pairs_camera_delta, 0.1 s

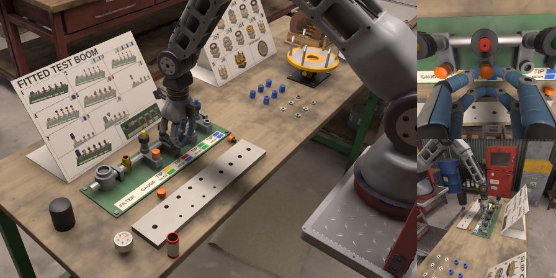R -85 4 1156, -3 80 60, 63 -45 63, 15, tips 18 -16 146, 18 16 146, -18 4 142, -18 -6 143. Base. Camera 1576, 3 -79 -61

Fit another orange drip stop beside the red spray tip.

position x=+0 y=+3 z=+2 grip=-15 thumb thumb_x=+0 thumb_y=+32 thumb_z=-18 index index_x=+0 index_y=-45 index_z=-30 middle middle_x=+0 middle_y=-31 middle_z=-23 ring ring_x=+0 ring_y=+32 ring_z=-23 | base forward=+0 left=+0 turn_left=+0.0
